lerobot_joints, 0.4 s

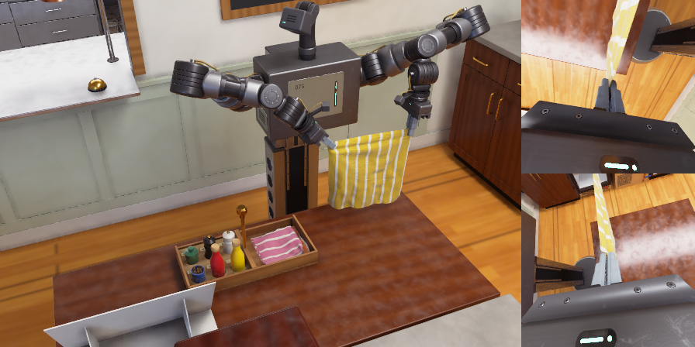R joints 133 39 -119 131 -22 19 -75, 398 -65 348, -1 68 -73, 100 2 0, 2. L joints 135 40 -108 130 -70 33 92, 399 227 327, 1 -10 -100, -100 0 -1, 2. Torso joints 767. Base. Camera 1733 -713 1272, -78 24 -57, 32 95 -4
{"right_j1.pos": 133.0, "right_j2.pos": 38.7, "right_j3.pos": -119.0, "right_j4.pos": 131.2, "right_j5.pos": -22.1, "right_j6.pos": 19.0, "right_j7.pos": -74.6, "right_grip.pos": 2, "left_j1.pos": 135.1, "left_j2.pos": 40.2, "left_j3.pos": -108.0, "left_j4.pos": 130.3, "left_j5.pos": -70.3, "left_j6.pos": 33.1, "left_j7.pos": 92.3, "left_grip.pos": 2, "t1.pos": 767.1, "forward.pos": 0.0, "left.pos": 0.0, "turn_left.pos": 0.0}

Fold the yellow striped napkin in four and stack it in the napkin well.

{"right_j1.pos": 133.2, "right_j2.pos": 38.7, "right_j3.pos": -119.4, "right_j4.pos": 132.0, "right_j5.pos": -22.9, "right_j6.pos": 18.2, "right_j7.pos": -74.2, "right_grip.pos": 3, "left_j1.pos": 136.3, "left_j2.pos": 39.0, "left_j3.pos": -109.3, "left_j4.pos": 130.5, "left_j5.pos": -70.3, "left_j6.pos": 33.6, "left_j7.pos": 92.5, "left_grip.pos": 3, "t1.pos": 766.8, "forward.pos": 0.0, "left.pos": 0.0, "turn_left.pos": 0.0}
